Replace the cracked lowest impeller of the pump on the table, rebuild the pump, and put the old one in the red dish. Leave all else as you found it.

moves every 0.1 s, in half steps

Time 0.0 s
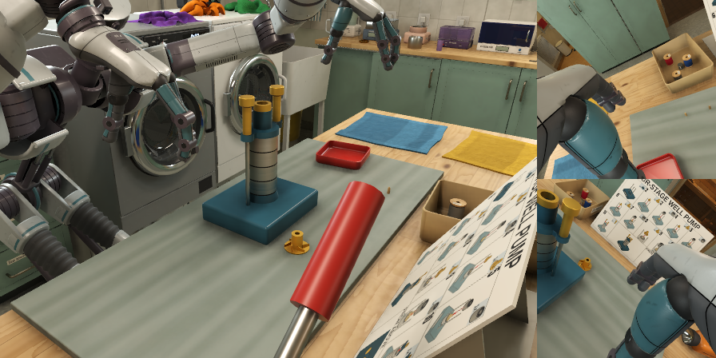C526 R455560409499600500593501464119t521486652i530630654m506630655e346567368 L552546505500600500407500536119t522514652i530370654m506370654e506546614

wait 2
Li501500500m501500500
Li503500500m502500500
Lm503500500
Li503499500
hold
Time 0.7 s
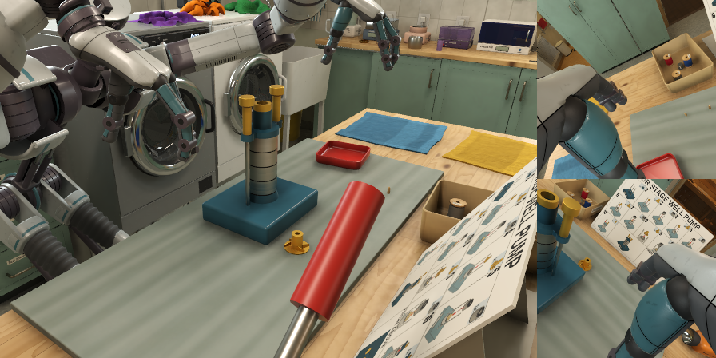C526 R455560409499600500593501464119t521486652i530630654m506630655e346567368 L552546505500600500407500536119t522514652i533370654m509370654e506546614

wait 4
Ri501500500m501500500
Ri503500500m502500500 L500500500
Rm503500500
Ri503501500
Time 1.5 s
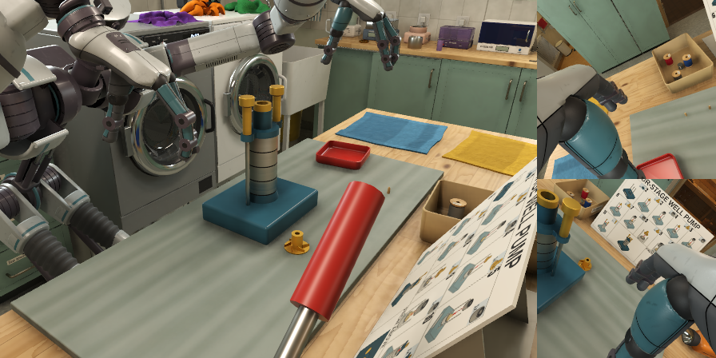C526 R455560409499600500593501464119t521486652i533629654m508630655e346567368 L552546505500600500407500536119t522514652i534370654m509370654e506546614

hold
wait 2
R499498498i500497501 L499500498500502500500i500501500
R498492486500502500500t500503501i500494501m500496500 L491498491500508500500t500497501i500504501m500504500
R496484471500506500500t500507501i500491501m500493500 L480496481500518500500t500493501i500507501m500507500
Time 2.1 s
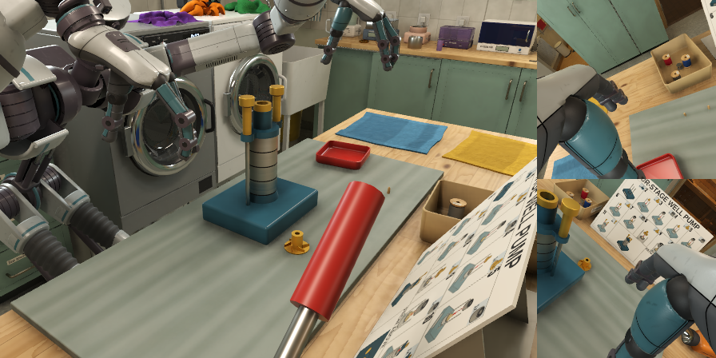C526 R455559408499600500593501464119t521487652i534627654m509630655e346567368 L552546504500600500407500538119t522513652i534372654m509371654e506546614

R495476456500508500500t500510501i500490500m500490500 L468492469500528500500t500490501i500509501m500510500
R492470444500510500500t500511501i500490500m500489500 L462490460500534500500t500489500i500510500m500511500
R492464435500512500500t500510500i500490500m500489500 L458488458500538500500t500490500i500510500m500511500
R491460432499512498500t500511500i500490500m500489500 L458490456500538500500t500490500i500510500m500511500
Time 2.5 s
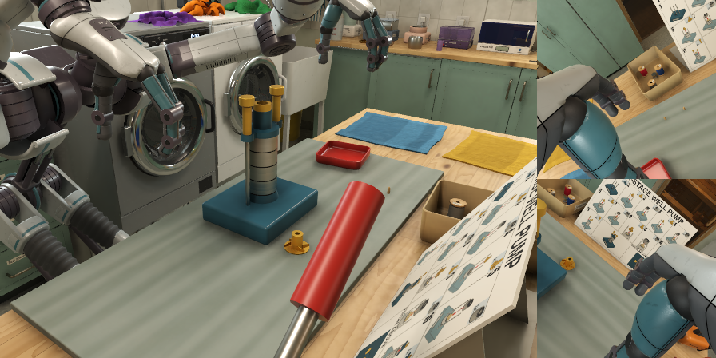C526 R453554397499600500591501458095t522499654i534614655m509616654e345566368 L545544497500600500418500557096t522500653i534384655m509384654e507547611

R492460431499512498500t500511500i500489500m500489500 L458490456498538501500t500489500i500510500m500511500e504502480
R490460430498512501500t500511500i500489500m500489500 L458490456499538503500t500488500i500511500m500511500
R490462430498512501500t500511500i500489500m500489500 L457490458501540502500t500488500i500511500m500511500
R491462434498512501500t500510500i500489500m500489500e505486502 L458490456500540500500t500489500i500511500m500511500
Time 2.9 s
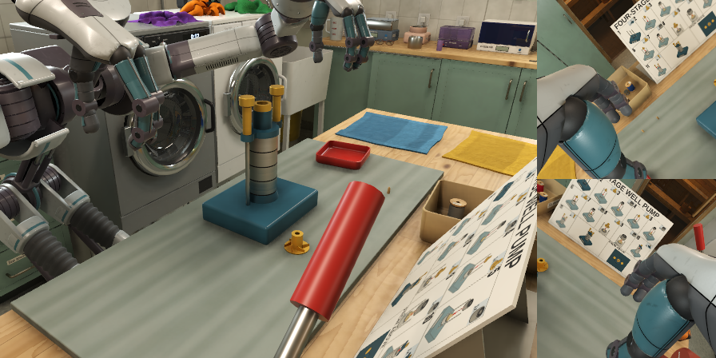C526 R452546383500600500587501450068t522513653i534600655m509603655e345565368 L536542488500600500437500577069t522487653i534397655m509397654e508547605

R494466439499512498500t500509500i500495500m500490500 L458492456498538501500t500490500i500511500m500511500
R494470448499510498500t500507500i500496500m500495500 L458490456498538501500t500491500i500511500m500511500
R495478460497508499500t500502500i500498500m500497500 L456492457499540503500t500491500i500507500m500510500
R497484470498506501500t500503500 L458492456501540502500t500492500i500506500m500505500
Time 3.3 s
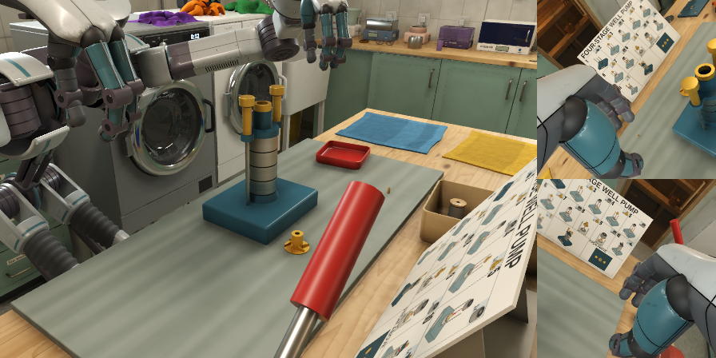C526 R450540372500600500583500444051t521522653i534593655m509594655e346563369 L527540479500600500460500592044t522475653i534410655m509411655e509549598

R500492485t500504499i500496499m500496499 L458496456501538502500t500501500i500502500m500501500e503500454
Rt500501500i500499500m500499500 L458496456500538500500t500493499i499507499m500505499
Rt500501500 L457498458500538500500t500499500i500502500m500502500
Rt500499500 L456498457498540501500t500497500i500502500
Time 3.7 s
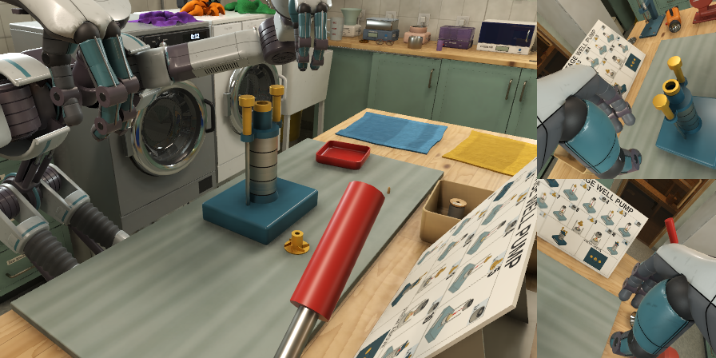C526 R450539370500600500582500443048t521524653i534592655m509592654e347563369 L518539471501600500486500599033t522469653i533416654m509416654e510549589

Ri500501500 L458500456498540501500t501489498i500505499m500505499
L459500455500538500500t500499500i500499500m500499500
R500500500 L458502458501536502500
L460502461501534502500e496500449
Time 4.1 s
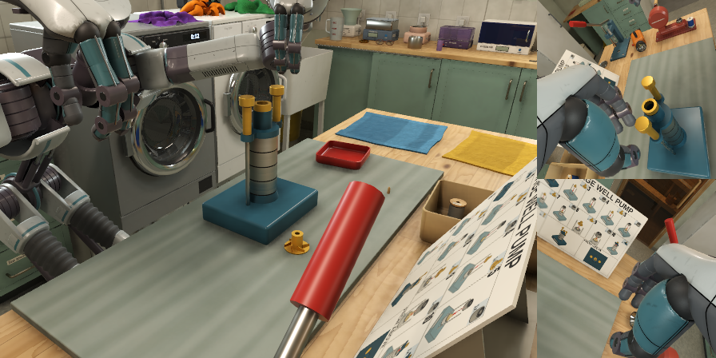C526 R450539370500600500582500443048t522524653i534592655m509592654e347563369 L510539462500600500513500599030t522467653i533416654m509416654e510551577

L470502468500528500500
L479500479500520500500
L489500490
L497500497
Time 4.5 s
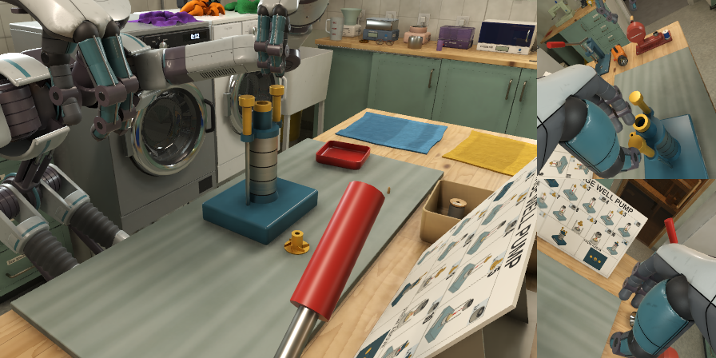C526 R450539370500600500582500443048t522524653i534593655m509592654e347563369 L505539457500600500528500596033t522469653i533415655m509415654e509551571

hold
hold
hold
L505520496500502500500
L506540495t500494499i500503499m500503499
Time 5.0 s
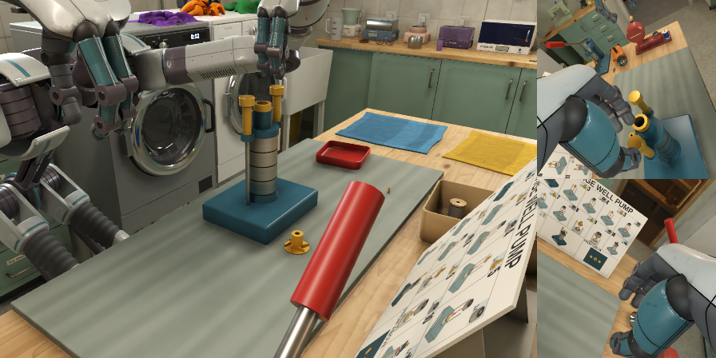C526 R450538371500600500582500443048t522524653i534593655m509592654e347563369 L505542456500600500529500596033t522468653i533415655m509415654e509552571

L507552497500502500500t500499500i500501500m500501500
L504544498t500497500i500502500m500501500
L500528500t501489498i499506499m500505499
L498510501t500501500i500499500m500499500
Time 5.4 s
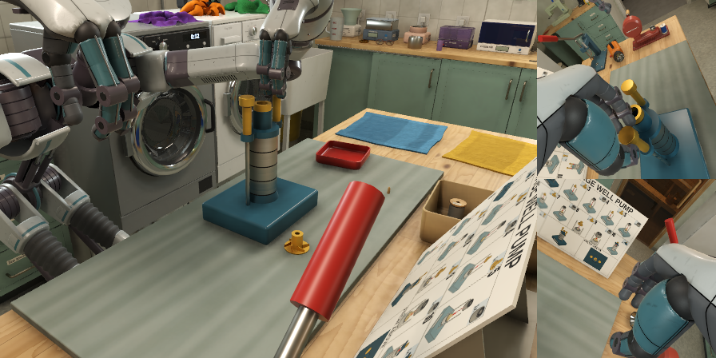C526 R450539371500600500582500443048t522524653i534593655m509592654e347563369 L506549456500600500529500596023t522462652i533419654m509418654e511558572

Lt500494498i500503499m500503499
Lt499506501i501498501m500498501
Lt500504501m500500501
Li500500501m500501501
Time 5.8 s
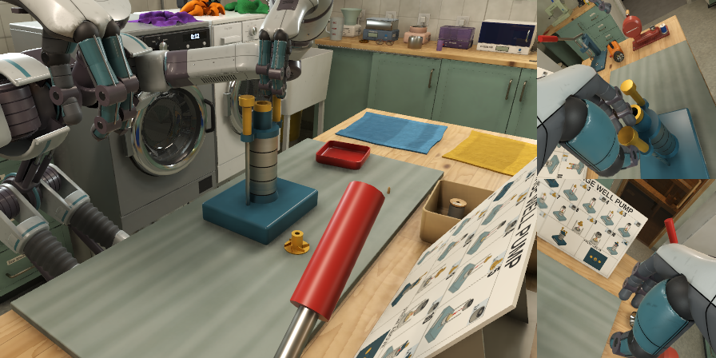C526 R450539370500600500582500443048t522524653i534593655m509592654e347563369 L506549456500600500529500596029t521466653i534417655m509417654e511558572

Li500505500m500504500
Li500506500m500505500
Li500506500m500505500
Li500501500m500505500
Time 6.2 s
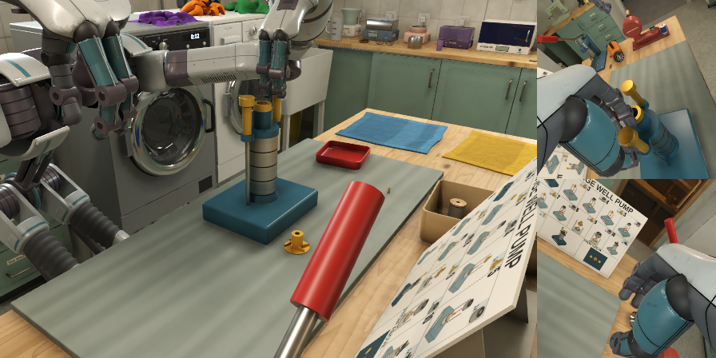C526 R450539370500600500582500443048t522524653i534593655m509592654e347563369 L506549456500600500529500596025t522467653i534422655m509422655e511558572

Lt500493499i499505499m500503499
Lt502476493i498513495m500510495
Lt504461485i497521492m499517491
Lt505459482i496523491m499519490
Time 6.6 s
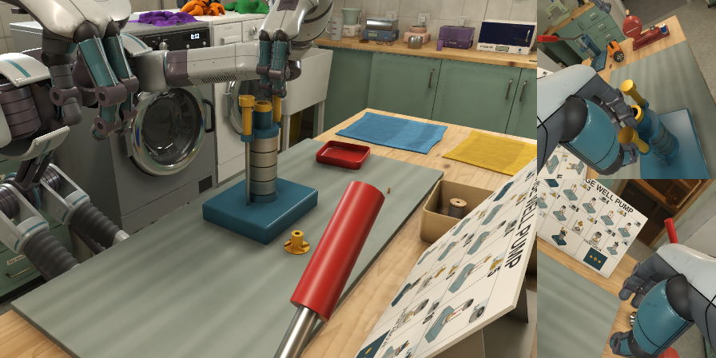C526 R450539370500600500582500443048t522524653i534593655m509592654e347563369 L506549456500600500529500596017t522461652i534423655m509425653e511558572

Lt505460482i496524491m498520491
L500498500500482500500t505460482
L500500500500450500500m499519491e501478539
L498500501500426500500i495524490m501516492
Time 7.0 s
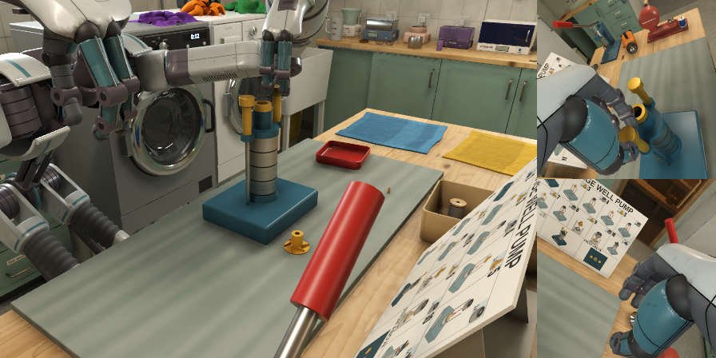C526 R450539371500600500582500443048t522524653i534593655m509592654e347563369 L506549456500600500508500600014t522460652i536424655m507428652e511557575

L498500501499416498500
L497500499500414500500
L497500497500414500500
L497500497499432498500e489452501
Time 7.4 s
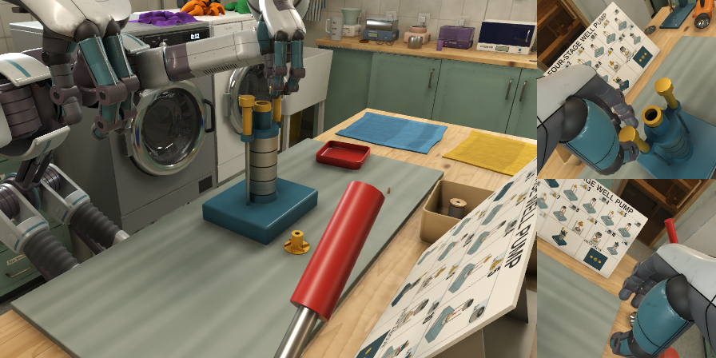C526 R450538371500600500582500443048t522524653i534593655m509592654e347563369 L506549456499600500451500587015t521461652i535424655m509428653e509548581

L497500497501464497500
hold
hold
L498500496500500500500
hold
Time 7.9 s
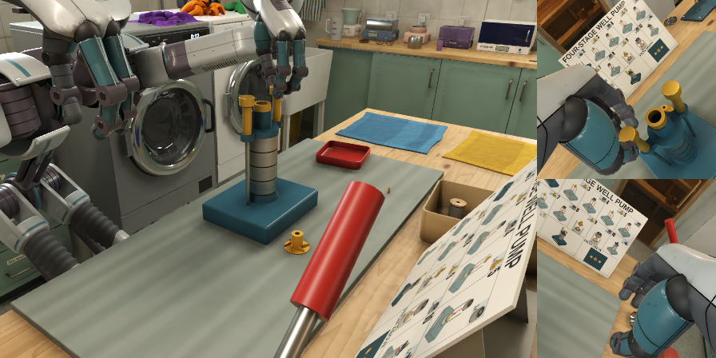C526 R450539371500600500582500443048t522524653i534593655m509592654e347563369 L506549456500600500443500582015t522461652i535424655m509428653e509544581

Lt506460482i494525490m499515493
L495500494t504469488i495519493m499511495
L469500477500506500500t501489497i499507498m500504498
L447500467500510500500t500501500i501500500m501500500
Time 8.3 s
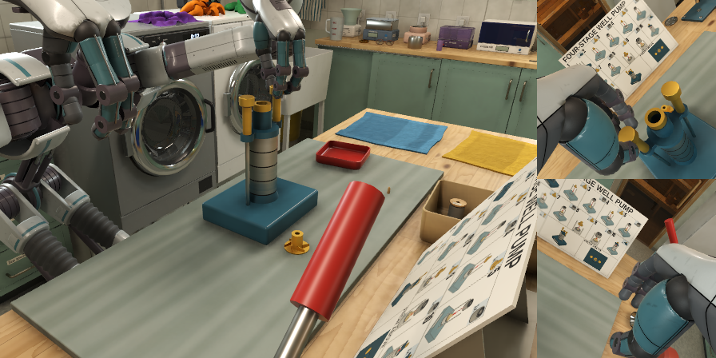C526 R450538371500600500582500443048t522524653i534593655m509592654e347563369 L505549456500600500443500582015t519461652i535424655m507427653e508544580

L456500490500512500500i501499500m501500500
L484500527502512499500t503500500i501495501m501505498e504510533
L542498553502512499500t501502500i500496500e507518558
L576500551501512502500t500504500i500496500m499508496
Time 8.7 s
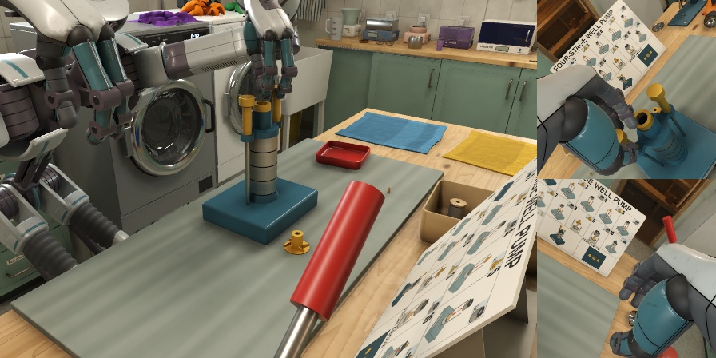C526 R449539369500600500582500443048t522524653i534593655m509592654e346563368 L502549456501600500451501587024t521462652i535422655m510413657e509545582

L576502516501510502500t500505500i500495500m499510495
L543504474501510502500t500503501i497504499m500500499
L482502442500512500500i497502499m500495501
L435500440502512499500m500495502
